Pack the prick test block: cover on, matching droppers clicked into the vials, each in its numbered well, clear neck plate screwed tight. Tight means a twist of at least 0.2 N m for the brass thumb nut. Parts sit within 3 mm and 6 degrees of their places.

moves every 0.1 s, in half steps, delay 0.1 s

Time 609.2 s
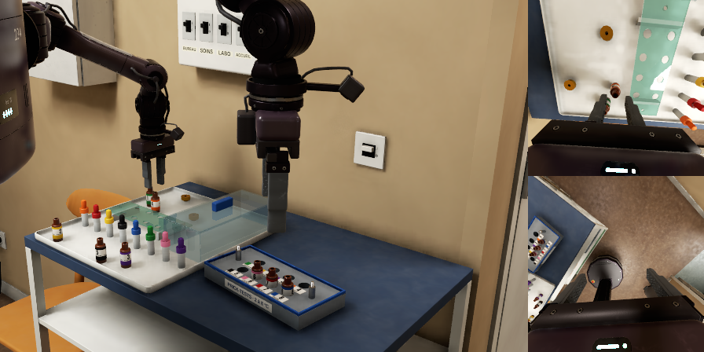C518 R503569422500600500505500400110e446484376 L429635631500600500437500422033e373530596

hold
L498512498
L498526498
L498532500
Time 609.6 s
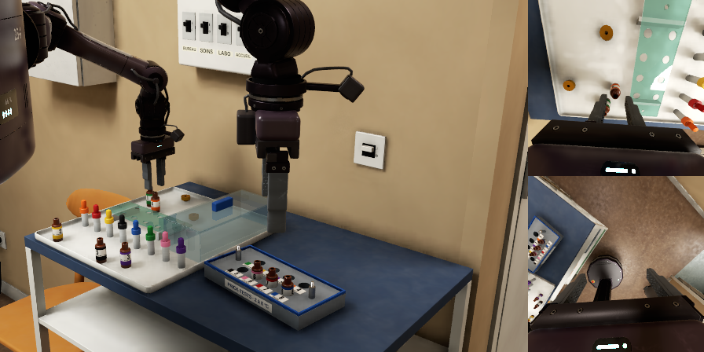C518 R503569422500600500505500400110e446484376 L429638631500600500437500422033e375530596

L500534500502500500500
L500534500
L498528498
L496520499
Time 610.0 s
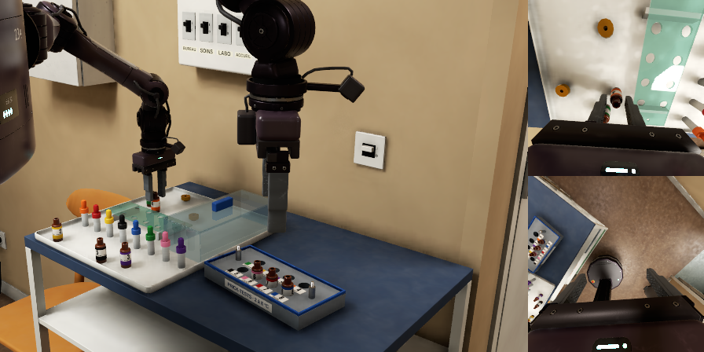C518 R503570423500600500505500400110e446484376 L429646632500600500437500422033e380530597

L497512497
hold
hold
L500498498500500500467
hold
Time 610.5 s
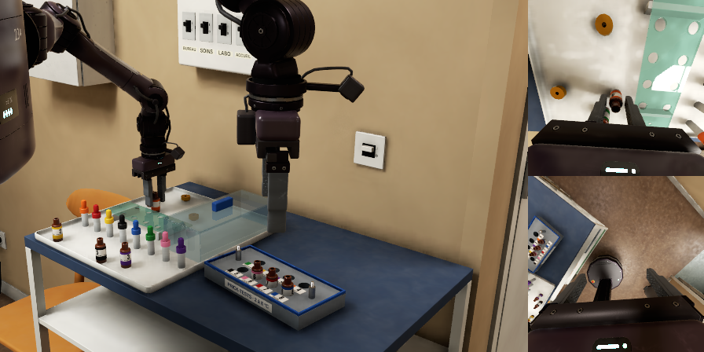C518 R503569422500600500505500400110e446484376 L429647632500600500437500422033e381530597

hold
hold
hold
hold
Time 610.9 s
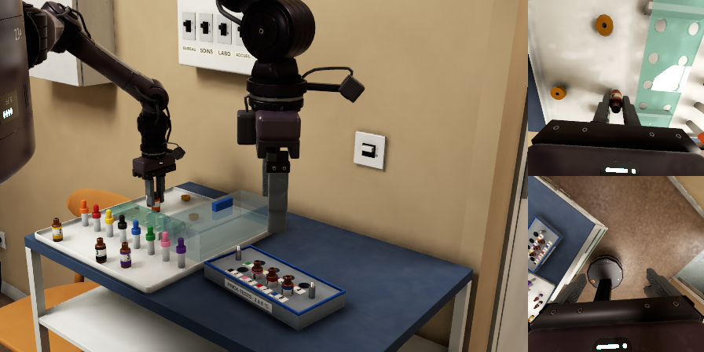C518 R503569422500600500505500400110e446484376 L429648632500600500437500422022e381530597

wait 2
L497478497
L501456494
L515436476
L530424459
